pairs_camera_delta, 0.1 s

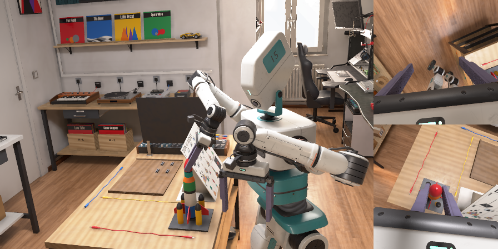R 5 175 1512, -44 85 29, 2 -31 95, 35. L 182 267 1108, 7 95 31, -87 -9 48, 128. Base. Camera 890, -7 -95 -31

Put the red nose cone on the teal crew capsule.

R: position x=+1 y=+2 z=-2 rotation rx=+0.6 ry=+8.1 rz=+2.6 grip=-35 | L: position x=+0 y=+1 z=-1 rotation rx=+0.1 ry=+0.0 rz=+0.0 | base forward=+0 left=+0 turn_left=+0.0
